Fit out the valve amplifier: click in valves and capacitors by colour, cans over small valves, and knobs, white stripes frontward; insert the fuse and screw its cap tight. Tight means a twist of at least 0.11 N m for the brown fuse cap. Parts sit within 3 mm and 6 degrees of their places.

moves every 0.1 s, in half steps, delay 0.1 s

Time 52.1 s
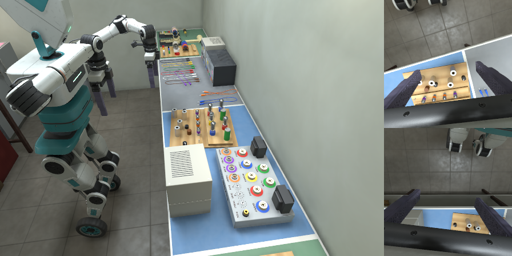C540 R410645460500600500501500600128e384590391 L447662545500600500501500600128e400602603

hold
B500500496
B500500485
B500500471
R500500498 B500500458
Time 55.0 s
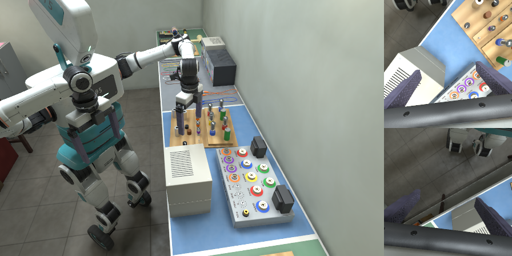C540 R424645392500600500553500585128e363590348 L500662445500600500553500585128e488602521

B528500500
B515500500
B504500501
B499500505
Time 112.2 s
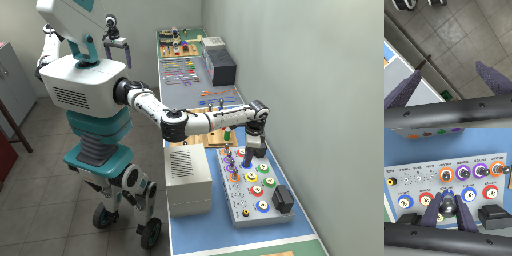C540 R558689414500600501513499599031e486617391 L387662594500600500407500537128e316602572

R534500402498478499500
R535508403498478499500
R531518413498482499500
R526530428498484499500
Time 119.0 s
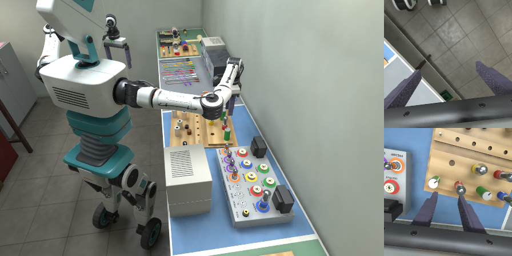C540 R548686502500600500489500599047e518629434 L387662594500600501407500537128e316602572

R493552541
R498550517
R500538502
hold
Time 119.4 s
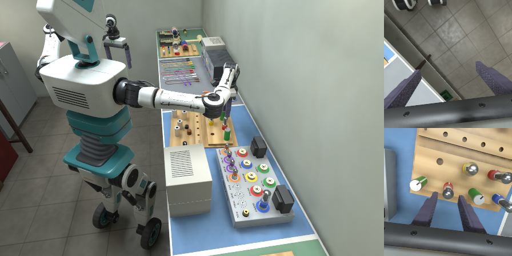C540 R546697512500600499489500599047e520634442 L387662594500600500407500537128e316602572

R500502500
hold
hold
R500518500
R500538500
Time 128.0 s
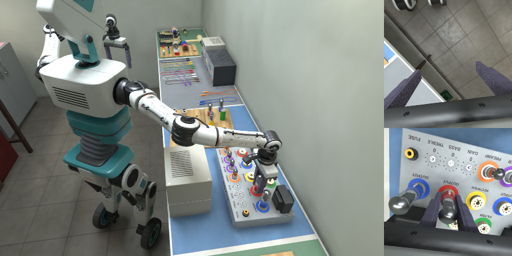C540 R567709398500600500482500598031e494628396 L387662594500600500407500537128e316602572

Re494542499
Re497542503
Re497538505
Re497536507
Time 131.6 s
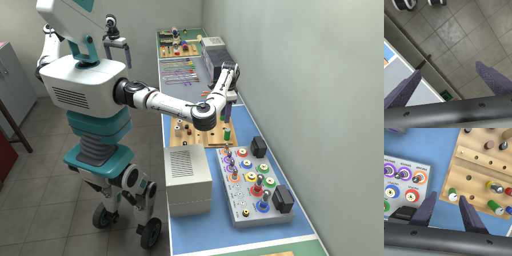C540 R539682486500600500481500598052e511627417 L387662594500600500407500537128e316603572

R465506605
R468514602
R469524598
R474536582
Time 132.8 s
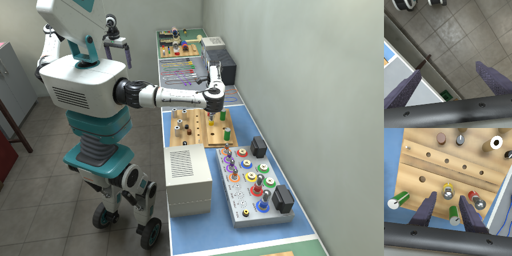C540 R527698523500600500481500598052e521631448 L387662594500600500407500537128e316602572

R500536500
R500552500
R500560500e501502504
R500564500e500508508
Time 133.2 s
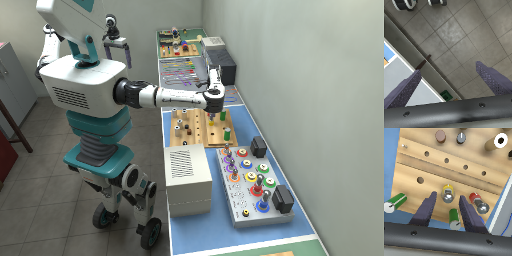C540 R527705523500600500481500598052e521632448 L387662594500600500407500537128e316602572

R500560502e500512508
R500552500
R500538500
R500520500
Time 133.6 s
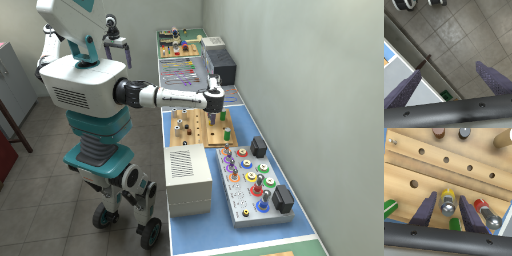C540 R527718523500600500481500598052e521634450 L387662594500600500407500537128e316602572

R500508498
hold
R500500500500500500460
R500498500500500500460
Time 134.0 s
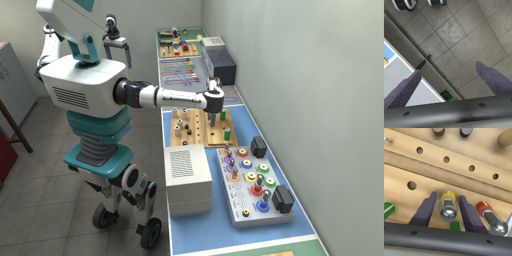C540 R527721523500600500481500598052e521635450 L387662594500600500407500537128e316602572

R500498500500500500460
hold
R500500500500500500460
R500500500500500500490
R500500500500500500490
R500500500500500500490
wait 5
R500478500
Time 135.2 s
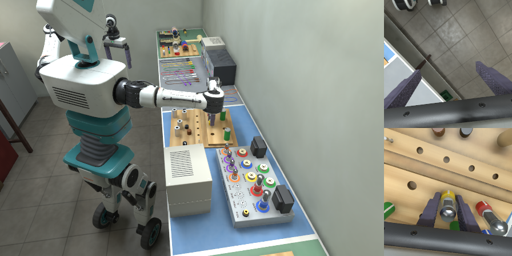C540 R527721523500600500481500598036e521635450 L387662594500600500407500537128e316602572

R500456500
R503438493
R506432482
R511434469
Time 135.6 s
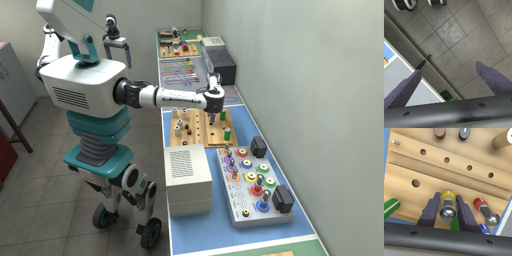C540 R527712522500600500481500598036e521633448 L387662594500600500407500537128e316602572

R516442453500502500500
R522452437
R527458424500502500500
R531466413498504500500
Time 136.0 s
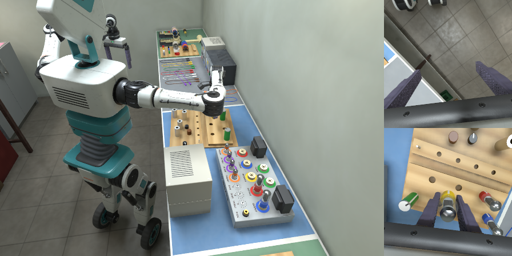C540 R531700513500600501482499598036e519629438 L387662594500600500407500537128e316602572

R535474403498506500500
R536480399
R535486397500504500500e464492424
R535488397500506500500
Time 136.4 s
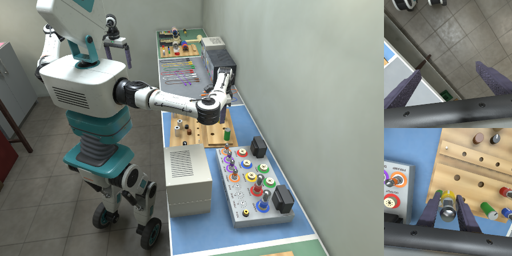C540 R538693492500600501484499599036e513626421 L387662594500600500407500537128e316602572

R535490397498506500500
R537490397498504500500
R538490399498504500500
R538490399500506498500
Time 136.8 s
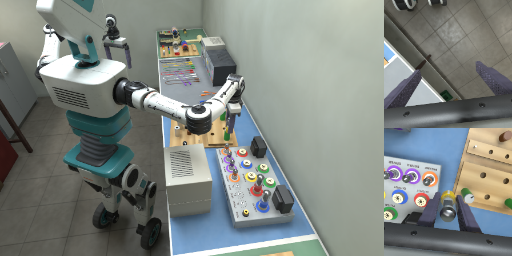C540 R546691470500600501488499599036e504624407 L387662594500600500407500537128e316602572

R535490397500506498500e467500465
R535490397e470504470
R537492397498504500500
R537496397498506500500
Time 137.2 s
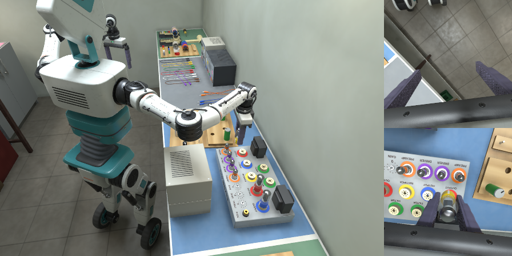C540 R554689447500600501491499600036e497624398 L387662594500600500407500537128e316602572

R536500399498506499500
R532512408500504498500
R528526419500504498500
R521540442
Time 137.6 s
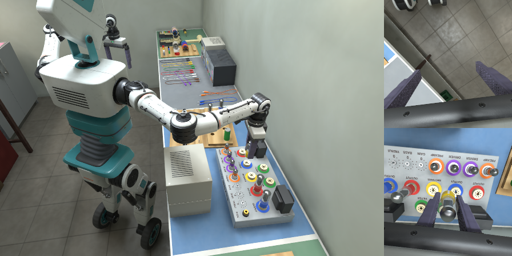C540 R562689425500600501495499600036e493623395 L387662594500600500407500537128e316602572

R514550464
R508552484
R503546495
R500526500
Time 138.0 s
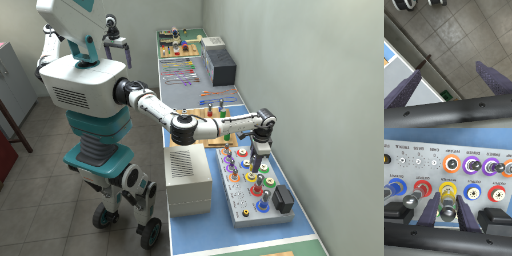C540 R565700416500600501496499600036e493625395 L387662594500600500407500537128e316602572

hold
hold
R500504500499500502500
R500510502
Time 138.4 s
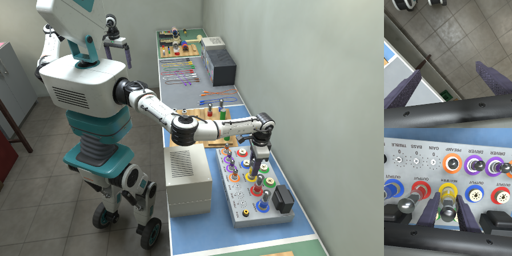C540 R565703416500600500496500600036e493626395 L387662594500600500407500537128e316602572

R500512502
R500508500
R500508500
R500510500
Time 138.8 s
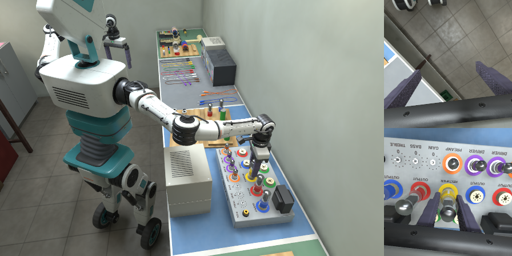C540 R565705416499600500496500600036e494626396 L387662594500600500407500537128e316602572

hold
hold
hold
R500512502
R500522500e504512499
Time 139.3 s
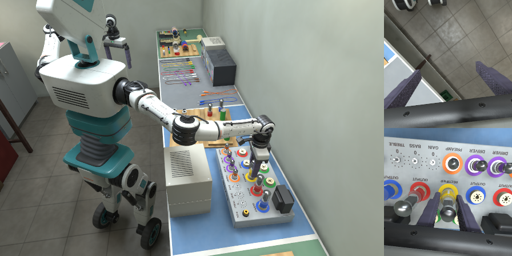C540 R565706416499600500496500600036e494626396 L387662594500600500407500537128e316602572

R500528500
R500534500
R500530500
R500528500499500502500
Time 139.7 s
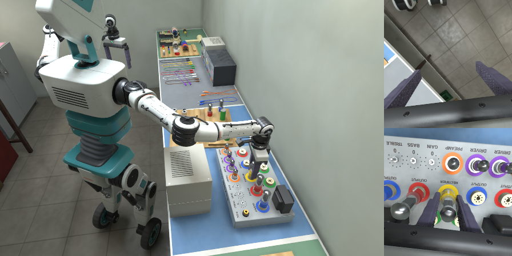C540 R565708416500600500496500600036e495628397 L387662594500600500407500537128e316602572

hold
hold
R500512500
R500498500
R500496500
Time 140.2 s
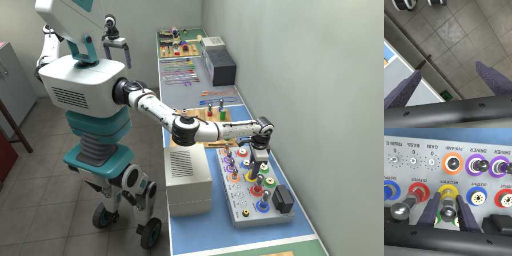C540 R565708416500600500496500600036e495628396 L387662594500600500407500537128e316603572

hold
hold
hold
R498496500500500500510
R498496500500500500508
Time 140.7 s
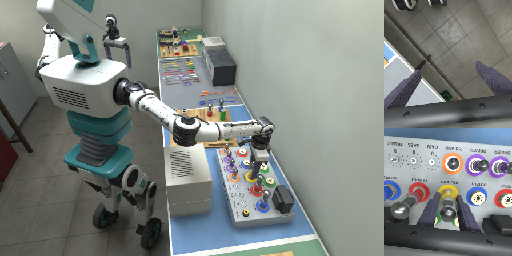C540 R565708416499600499496501600036e495627397 L387661594500600500407500537128e316602572

hold
hold
R500496500
R502480500
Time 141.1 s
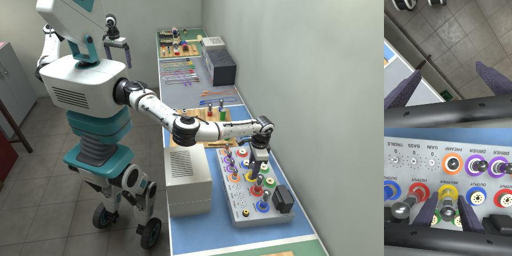C540 R565707416499600499496501600044e494627396 L387662594500600500407500537128e316602572

R500456500
R498432500
R500416500
R500416502
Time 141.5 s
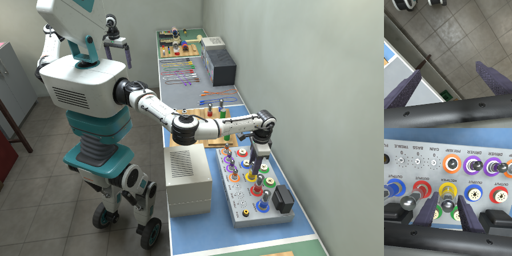C540 R565698416499600499496501600044e494625396 L387662594500600500407500537128e316602572

R498426509
R496442526
R493458549500498500500
R489476576500496500500e518506514
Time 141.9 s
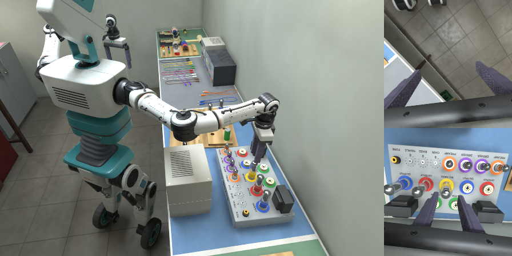C540 R565683418499600499497501600044e494621396 L387662594500600500407500537128e316602572

R487488595500494500500e523506521
R486498606500492500500e529502528
R484504608500492502500e530506530
R484506608502492501500e535508537
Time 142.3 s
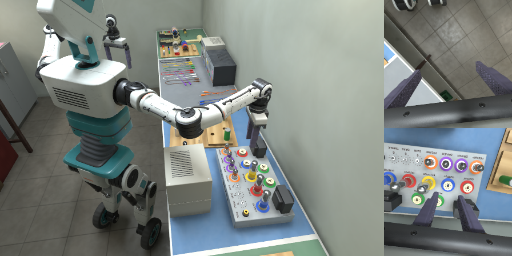C540 R562679438500600499492501600044e499621401 L387662594500600500407500537128e316603572

R484506608502492500503
R484506608500492500500
R485504610502492500500
R484506608502492500500
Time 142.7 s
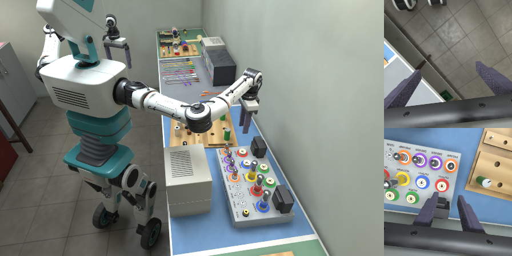C540 R559680462500600499486501599044e507623410 L387662594500600500407500537128e316602572

R484506608502492500500
R484506608500492502500
R486506608500492500500
R486506608502492500500
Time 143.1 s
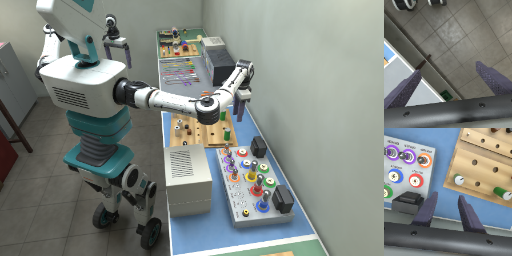C540 R555681486499600499480501598047e515626424 L387662594500600501407500537128e316602572

R484504608502492500500
R484504608502492500500
R484506608500492500500e514510593
R484506608500492500500e505506593
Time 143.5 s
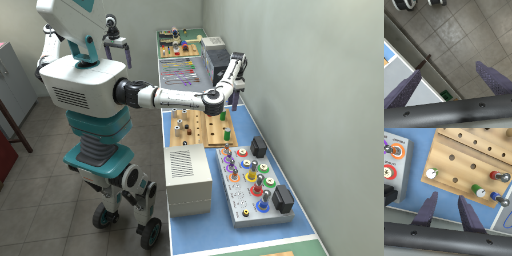C540 R552682510499600500474500597047e520629444 L387662594500600501407500537128e316602572

R486504608501492498500e500504597
R484506608501492498500e493504600
R486508608502492500500e485502604
R487518604502492500500e478502600
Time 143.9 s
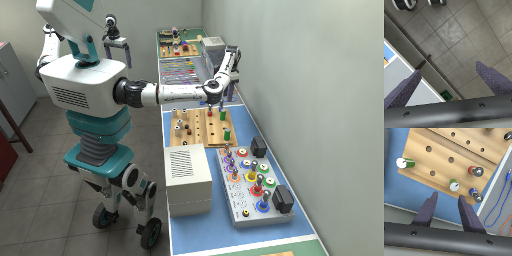C540 R548683534500600499469500595047e520630466 L387662594500600501407500537128e316602572

R487528593501492498500e474502592
R490540572
R493550551
R498554525
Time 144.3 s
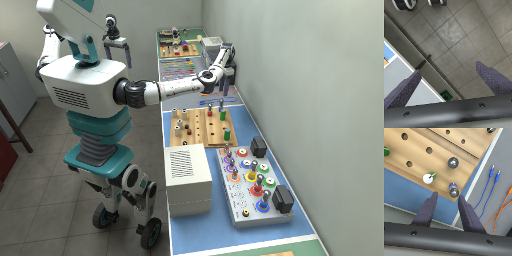C540 R545689554500600500464500593047e515631486 L387662594500600500407500537128e316603572

R500546508
R502526501
hold
hold
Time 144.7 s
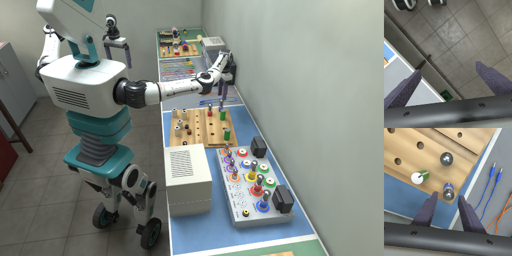C540 R545698557500600500464500593047e513635489 L387662594500600500407500537128e316603572

hold
R498518500
R498538500
R499556502
